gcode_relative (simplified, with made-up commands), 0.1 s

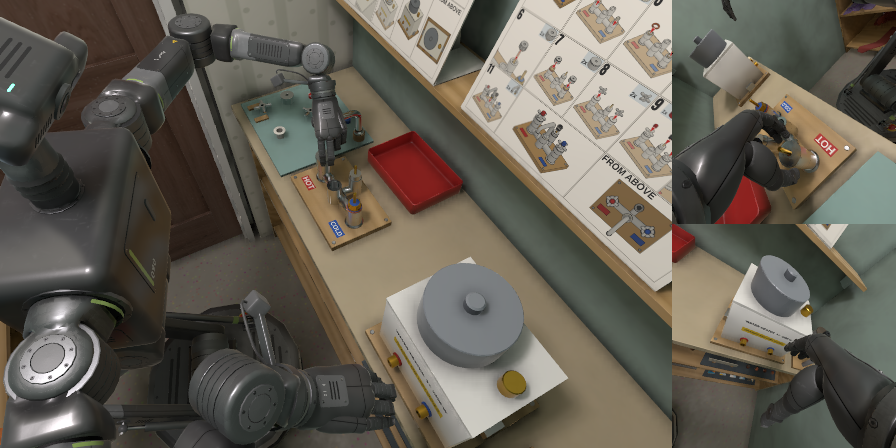R 362 -293 237, 0 0 -100, 100 0 0, 96, tips 15 -12 123, 21 106 124, 4 106 125, -13 107 122, -28 104 102. L 425 316 109, -1 0 -100, -4 100 0, 49, tips 15 -15 125, 24 -78 126, 6 -78 125, -10 -39 64, -22 -39 58. Base. Camera 347 -406 834, 8 56 -82, 99 -17 -2

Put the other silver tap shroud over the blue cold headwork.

T2 G91 G1 X-0.7 Y4.0 Z16.2 A0.5 B-0.2 C1.0 S53.7
